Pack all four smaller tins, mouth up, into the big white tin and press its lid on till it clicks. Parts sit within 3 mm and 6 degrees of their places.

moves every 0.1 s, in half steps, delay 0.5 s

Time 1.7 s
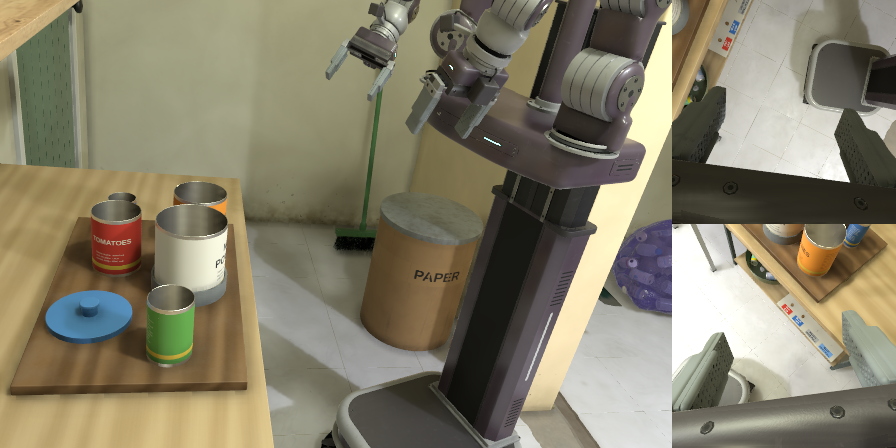C526 R519575567459569441410478537094e561469591 L552567482475593528587509548094e607464492

hold
B503501500
B510505500
R499500497 L499500497 B519511500
B529516500
B539521500
B546525500
B552528501
B556530501
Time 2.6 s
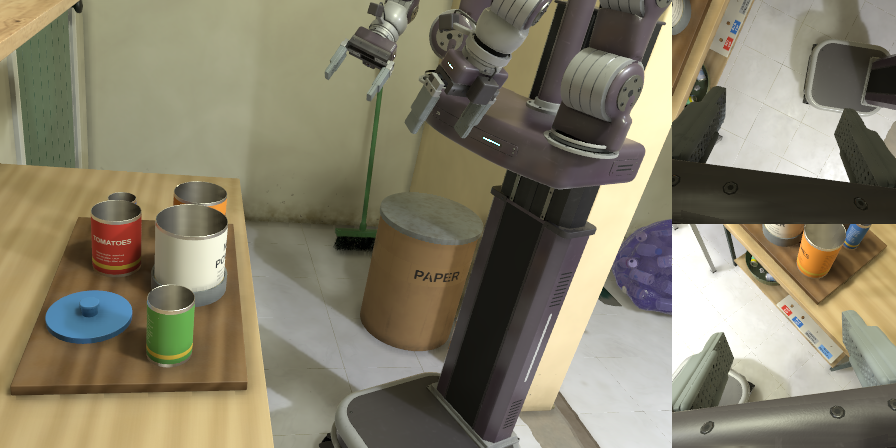C526 R517575565458569441410478537094e559469587 L551566480475593528587509548094e605464489

R502498501 B560532500
B560532500
B559532500
B557531500
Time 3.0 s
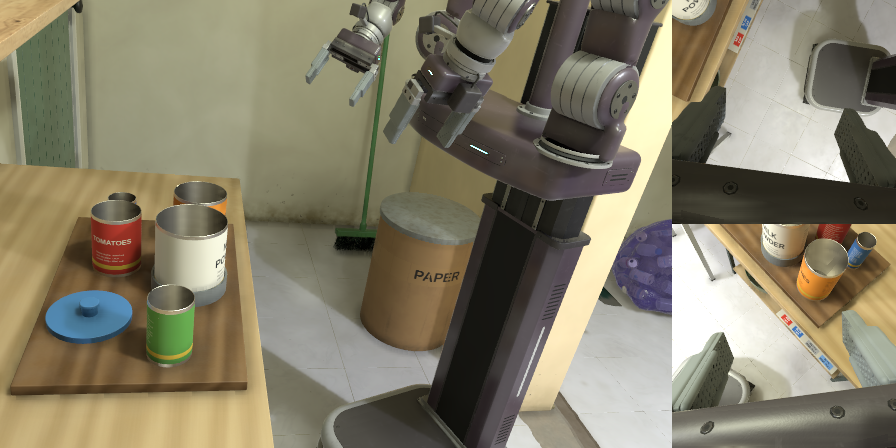C526 R505575545459569441410478537094e547469569 L539567461475593528587509548094e594465471

B554529500
B548526501
B540522501
B532517500
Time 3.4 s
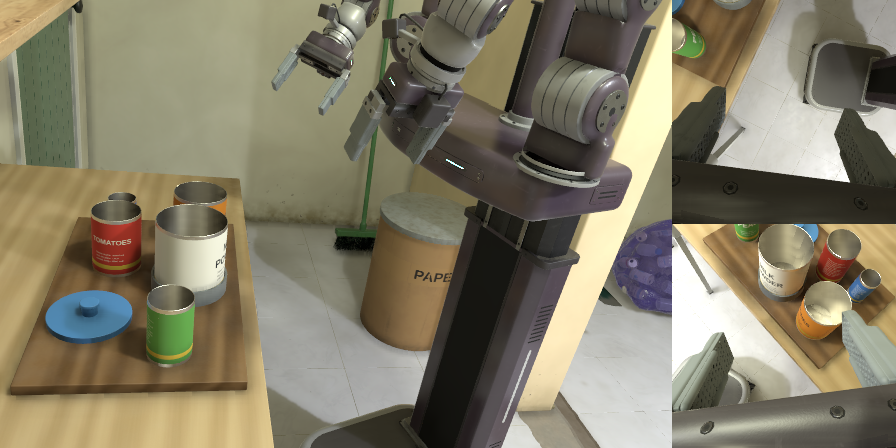C526 R492575524459569441410478537094e536469551 L525567439475593528587509548094e582464453

B523512500
B513507500
hold
hold
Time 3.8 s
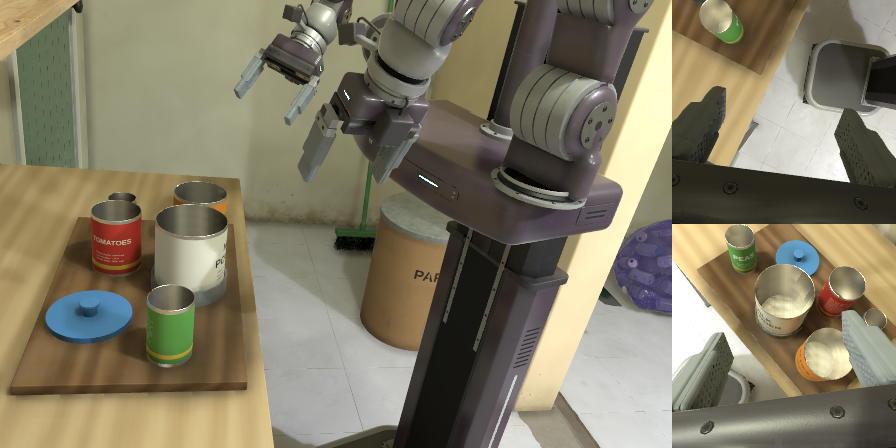C526 R477575500459570441410478537094e520469525 L511567416475593528587509548094e567464427

hold
hold
hold
hold
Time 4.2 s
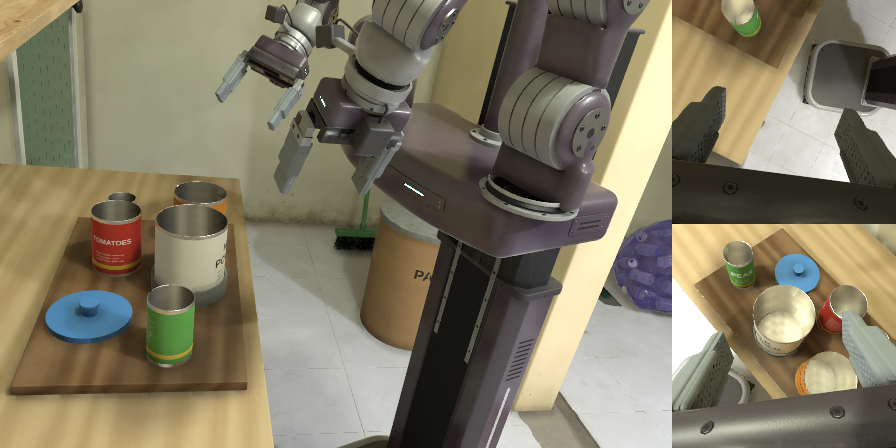C526 R473575494459570441410478537094e516469519 L507567410475593528587509548094e563464421

hold
hold
hold
R498506504503496495461
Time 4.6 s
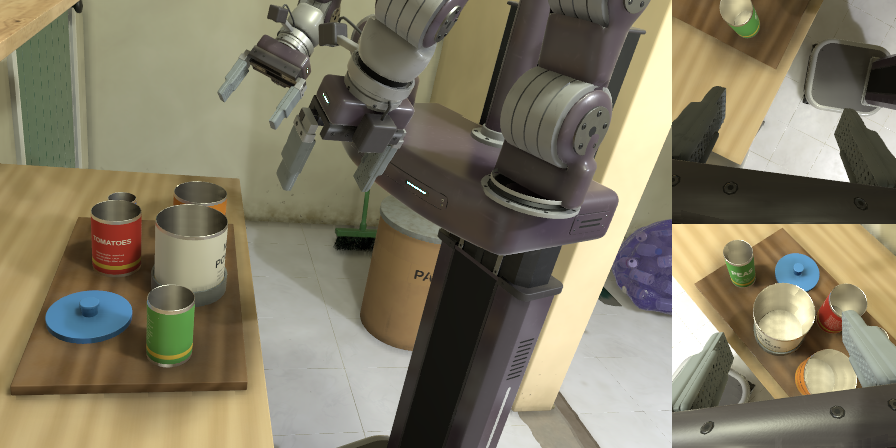C526 R474575495459569441410478537094e516469519 L508567411475593528587509548094e563464421

R491514505508492488500
R484524510515486483500
R480530515519484478500
R476534518522484477500
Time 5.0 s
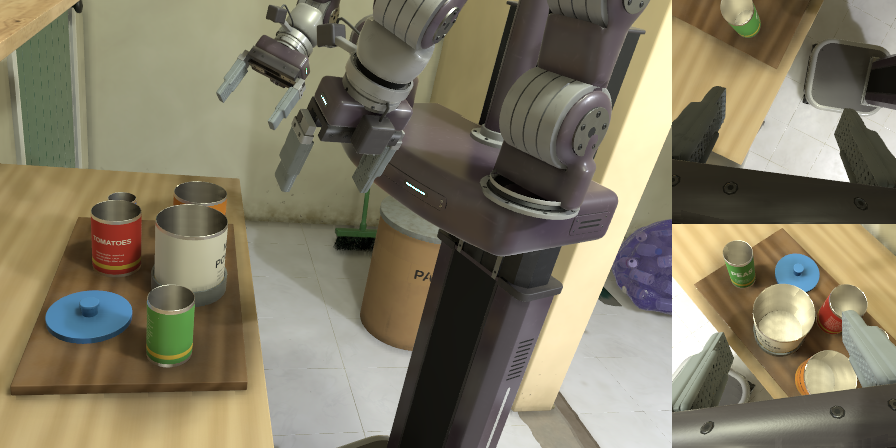C526 R474575495459569441410478537094e516469519 L507567410475593528587509548094e563464421

R474536519526484477500e446512497
R475538519528486478500e449514492
R477540520528488478500
R475542521530490479500
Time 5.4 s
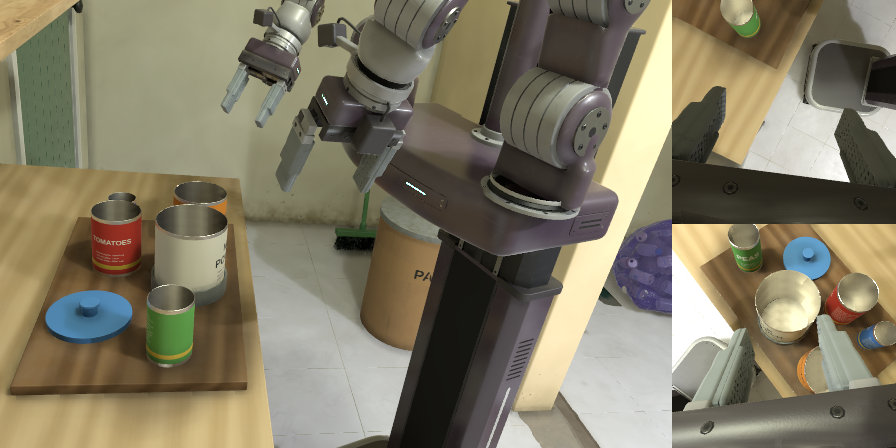C526 R471580497473579444405487527055e508470520 L507567410475593528587509548094e563464421

R474544523532490479500
R472546522533490482500
R471548524534492485500
R474548523535494487500
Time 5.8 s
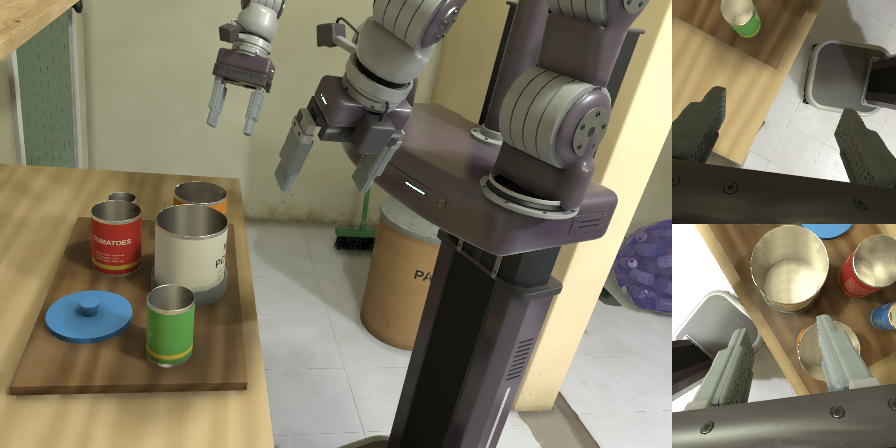C526 R466588501494591458401500515055e496472519 L507567410475593528587509548094e563464421

R475548521533496491500
R479542517525500498500
R483536512516502508500
R484532510508506517500
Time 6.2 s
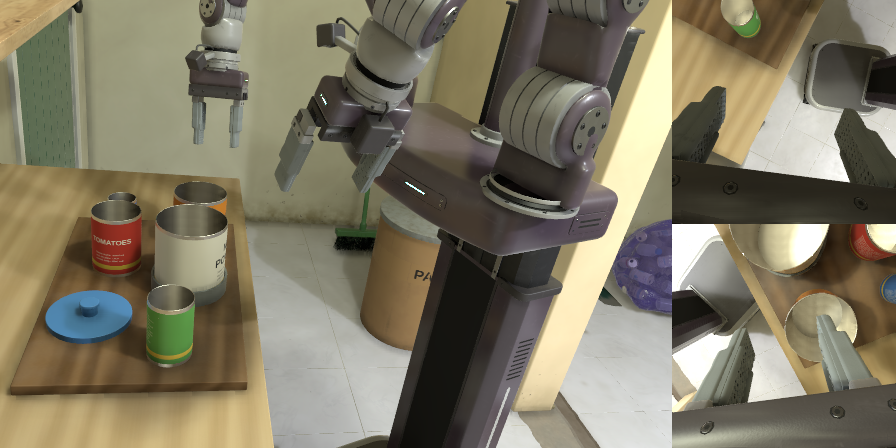C526 R461597506509597478401511509055e485477516 L507567410475593528587509548094e563464421

R482534509502510523500
R483534508500508520500
R489530506499506511500
R494518504
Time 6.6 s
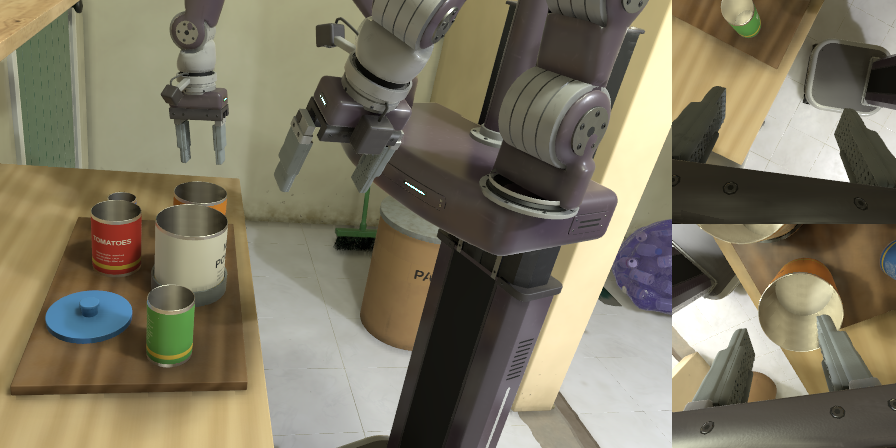C526 R455608510513599499401513509055e473486511 L507567410475593528587509548094e563464421

hold
hold
hold
hold
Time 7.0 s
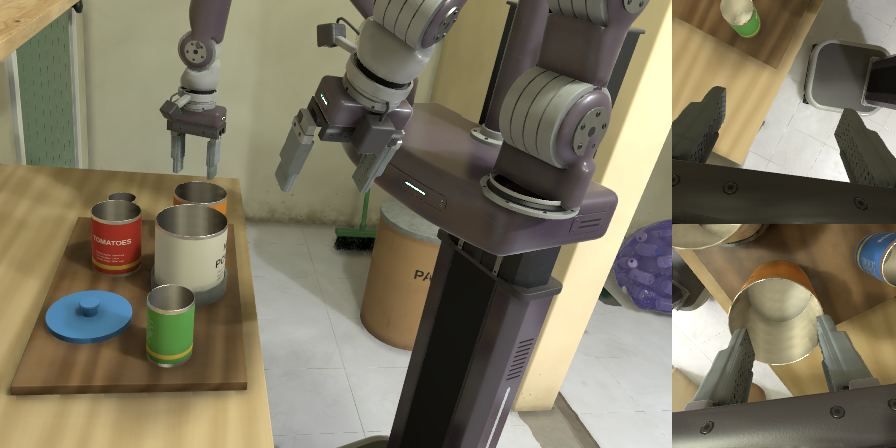C526 R451615512501600500401501514055e470490511 L507567410475593528587509548094e563464421

hold
R504496502
hold
hold
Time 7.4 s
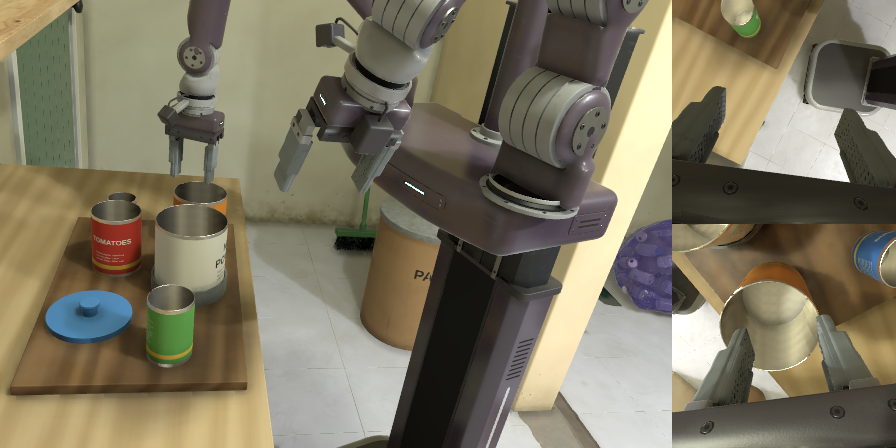C526 R451616512501600500401501515055e469492512 L507567410475593528587509548094e563464421

R503498499
hold
R504500500
R514504504
R524510509
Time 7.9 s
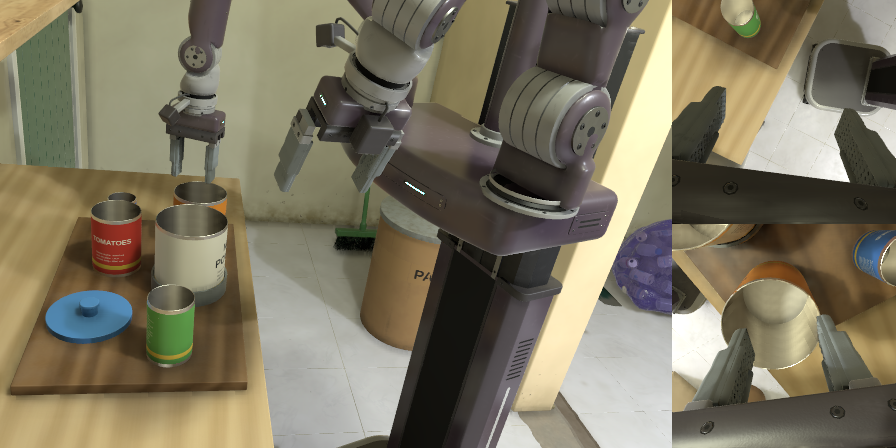C526 R451616512501600500401501515055e469491512 L507567410475593528587509548094e562464421

R523522508
R517534506
R510542502
R504542502
R502528501
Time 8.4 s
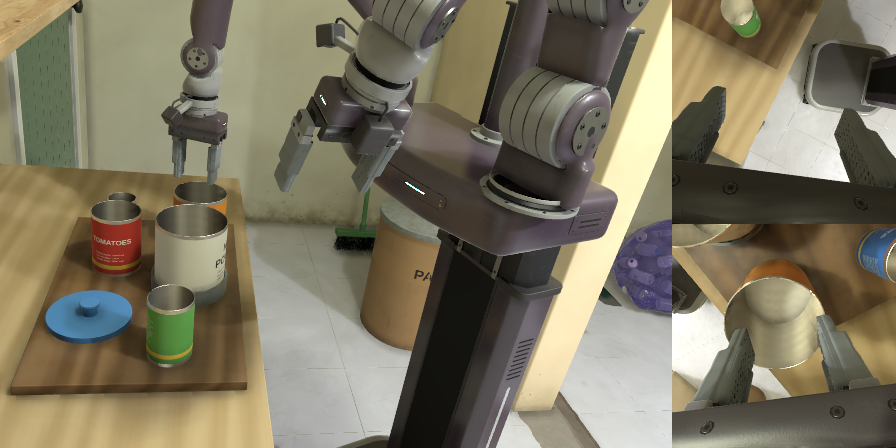C526 R452617513501600500401501515055e469492512 L507567410475593528587509548094e562464421

R502512501499500502521
R503502499
R503500499
hold
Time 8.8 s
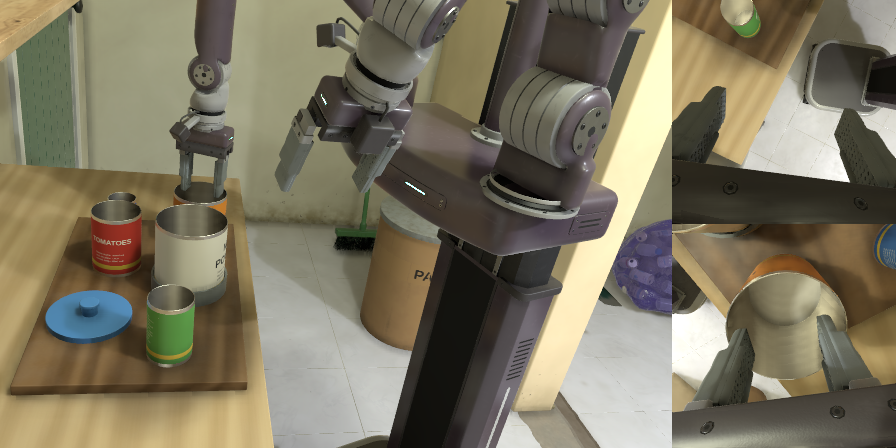C526 R455626514501600500401501515055e464499513 L507567410475593528587509548094e563464421

R503498499500500500500
R503496499
R500488500
R500466500
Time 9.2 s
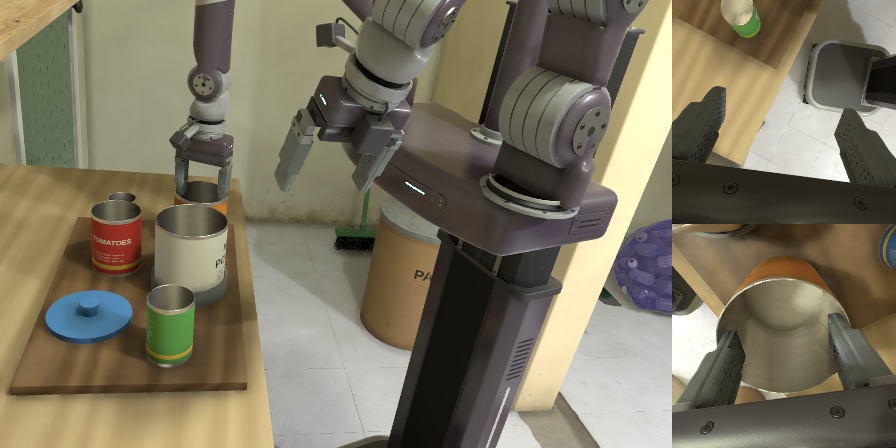C526 R455628514500600500401500515072e464501513 L507567410475593528587509548094e563464421

R503440499
R505416498
R504398495
R504390486
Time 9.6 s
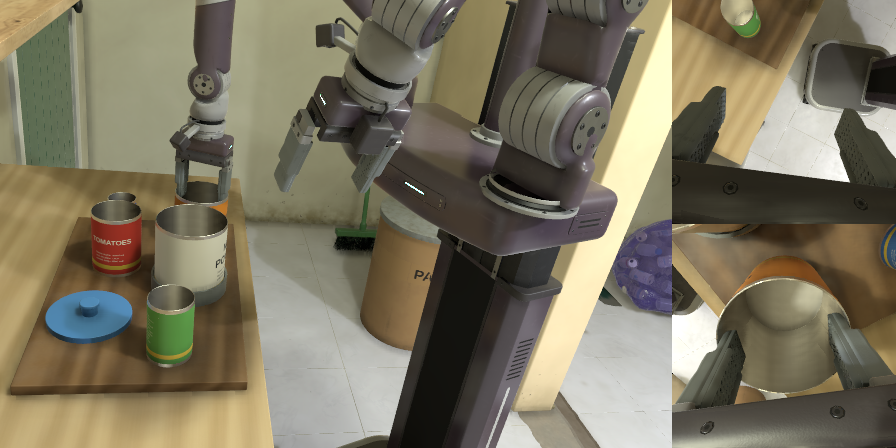C526 R455627514501600500401501515072e464501513 L507567410475593528587509548094e562464421

R505394476
R508406460
R509424442
R509454418
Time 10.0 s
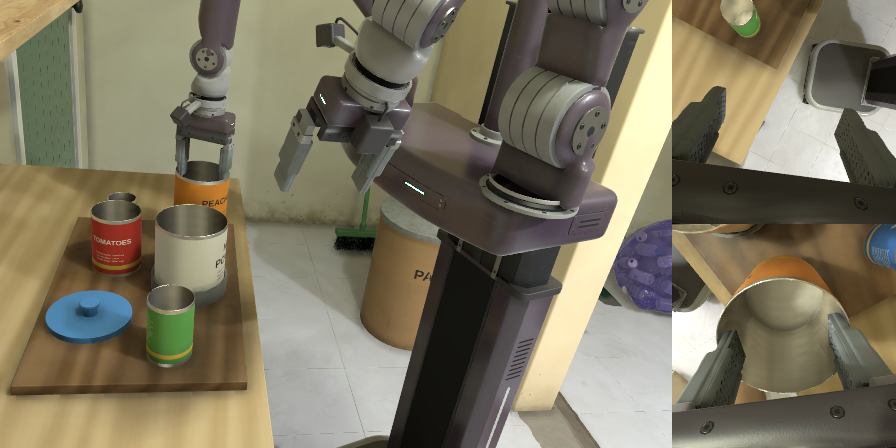C526 R455614513500600500401500515072e471491513 L507567410475593528587509548094e563464421

R513480400
R515496392
R514502394
R514504414
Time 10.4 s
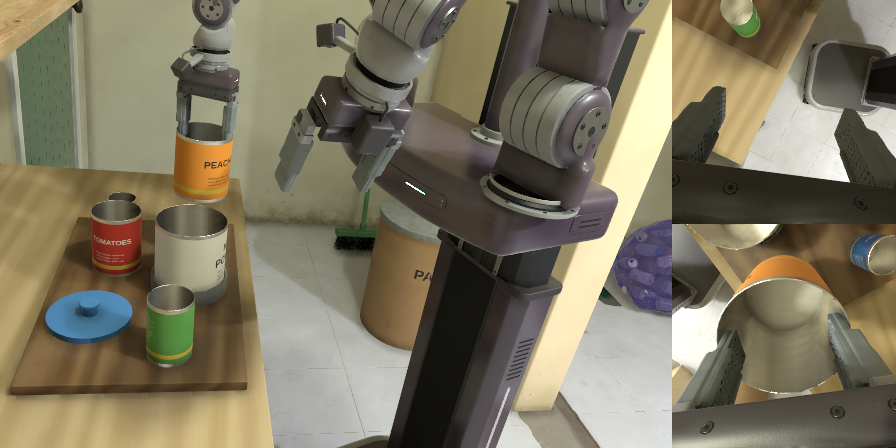C526 R456592505500600500401500515072e490473508 L507567410475593528587509548094e562464421

R512502437
R507500466
hold
R502498501497500501500
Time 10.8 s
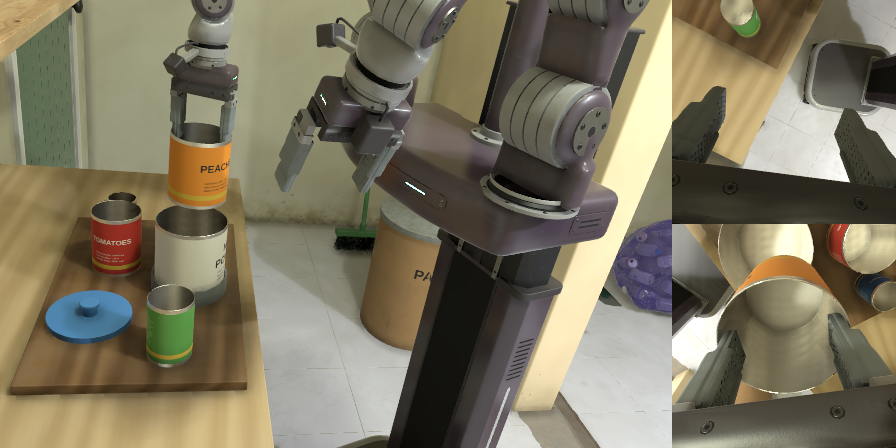C526 R458590485500600501401500515072e493473497 L507567410475593528587509548094e563464421

hold
R502498501
R502502501
R501520503
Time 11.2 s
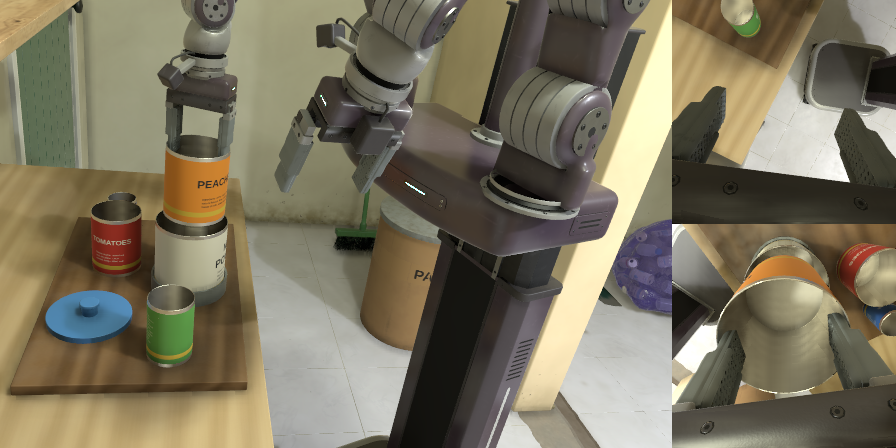C526 R460590476500600501401500515072e493474493 L507567410475593528587509548094e563464421

R500542504
R499568502
R500584500
R502594501
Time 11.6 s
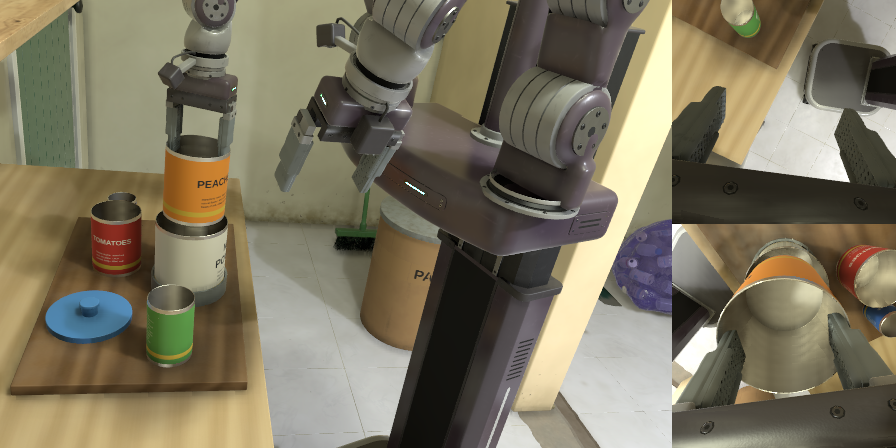C526 R459590476500600500401500515072e493474493 L507567410475593528587509548094e563464421

R502594501
R504584502
R504568500
R504542500
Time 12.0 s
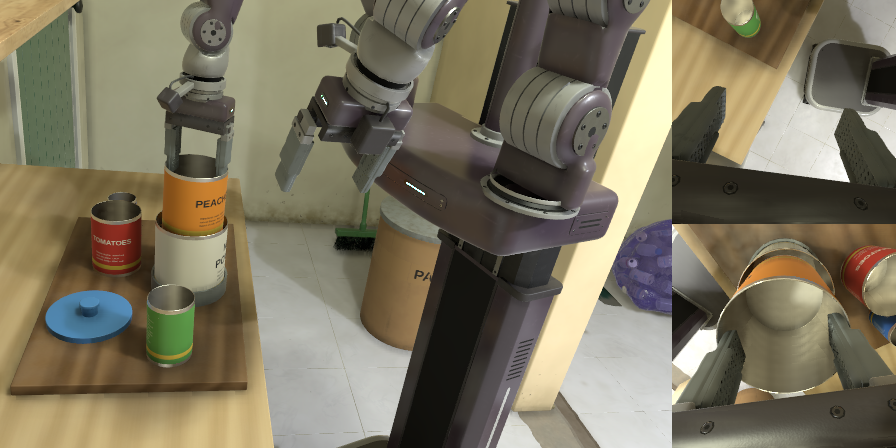C526 R459604477500600500401500515072e484482489 L507567410475593528587509548094e563464421

R502520501
R502508501
R500504500
R500502500
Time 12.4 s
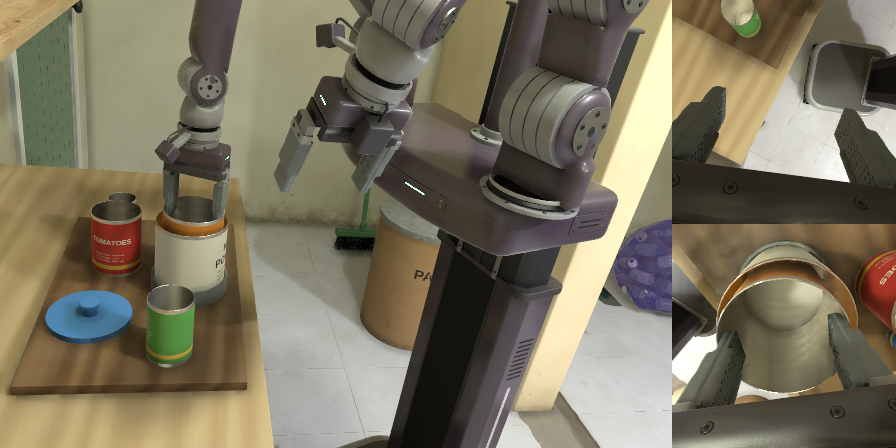C526 R459620477500600501401500515072e475493484 L507567410475593528587509548094e563464421

R502500501498500499500
hold
hold
hold
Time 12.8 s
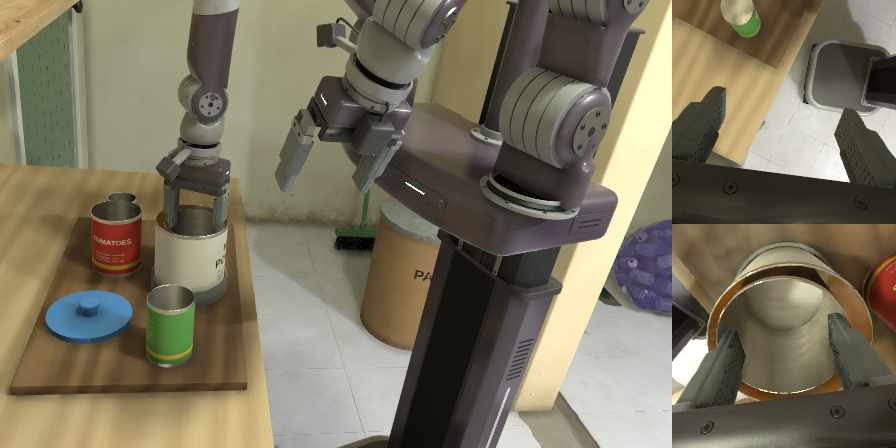C526 R459625477500600500401500515072e472499483 L507567410475593528587509548094e563464421

R498500504
R497502505
R498504504
R501504503
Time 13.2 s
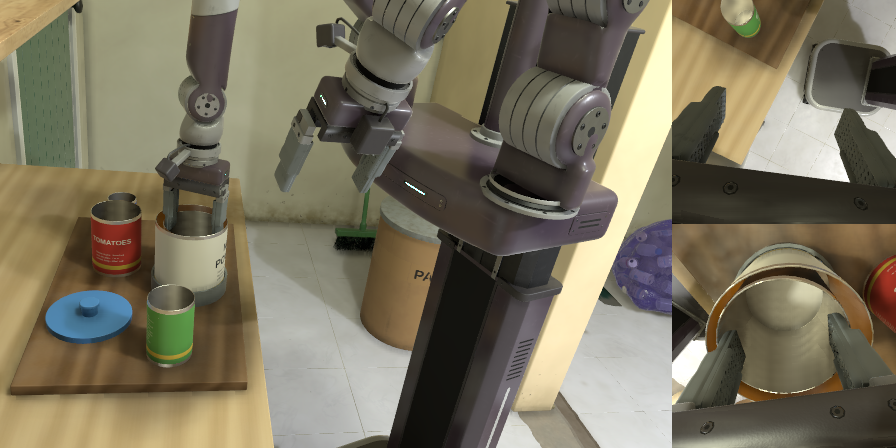C526 R459625477500600500401500515072e472499483 L507567410475593528587509548094e563464421

R502504501
R502504501
hold
hold
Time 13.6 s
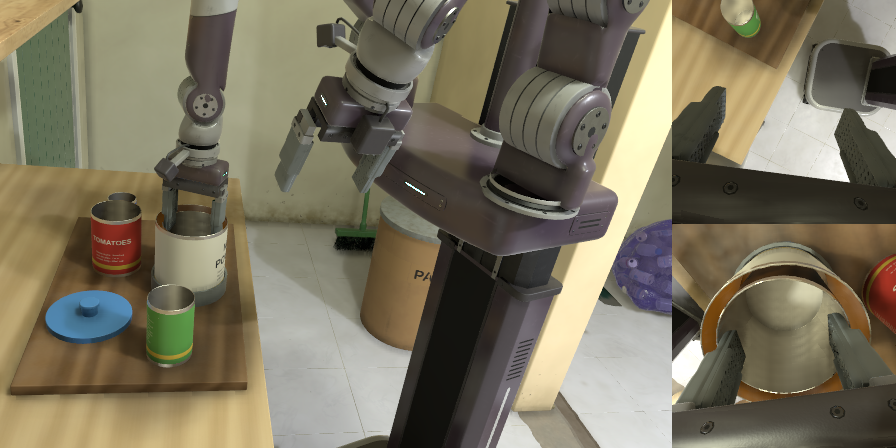C526 R459626477500600500401500515072e471500483 L507567410475593528587509548094e563464421

hold
R502502501499500502490
hold
hold
